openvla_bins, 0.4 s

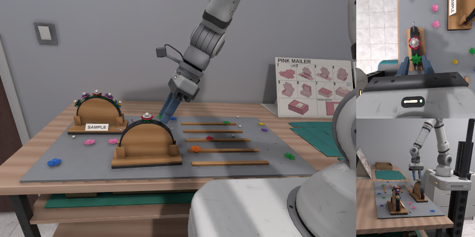R -38 -8 544, -49 83 27, -17 -40 90, 34. Base. Camera 367, 5 -91 -41

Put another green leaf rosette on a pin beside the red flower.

126 131 129 128 128 128 76 128 128 128
